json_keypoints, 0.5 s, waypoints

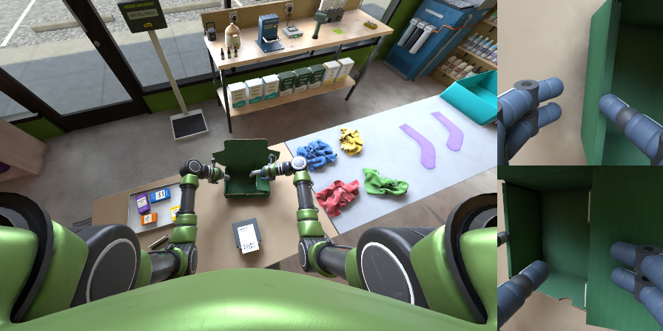R 491 -47 934, 17 52 -84, 15 -85 -50, 50, tips 0 -34 146, 12 33 147, -12 33 146. L 489 153 888, 20 -11 -97, 2 -99 12, 30, tips 0 24 146, 12 -22 147, -12 -23 147. Base. Head 0 60. Camera 97 -1 1735, 50 0 -87, 0 -100 0
{"right": {"points": [470.4, -109.5, 1033.7, 485.9, -17.0, 951.1, 496.1, -76.5, 916.0], "thumb": [0.0, -34.1, 145.6], "index": [11.5, 32.8, 146.7], "middle": [-11.5, 32.9, 146.1]}, "left": {"points": [464.9, 165.8, 1005.0, 489.9, 128.2, 891.2, 489.0, 177.4, 885.5], "thumb": [0.0, 24.4, 145.7], "index": [11.5, -21.9, 146.5], "middle": [-11.5, -22.5, 146.6]}, "base": [0.0, 0.0, 0.000], "head": [0.002, 1.051]}

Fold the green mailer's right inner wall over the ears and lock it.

{"right": {"points": [468.1, -77.9, 994.1, 487.7, -2.0, 896.8, 495.5, -66.7, 872.7], "thumb": [0.0, -33.8, 145.5], "index": [11.5, 33.1, 146.7], "middle": [-11.5, 31.2, 146.1]}, "left": {"points": [464.6, 164.4, 997.9, 488.8, 127.4, 883.4, 487.8, 178.3, 878.2], "thumb": [0.0, 26.2, 146.5], "index": [11.5, -22.3, 146.6], "middle": [-11.5, -22.4, 146.7]}}
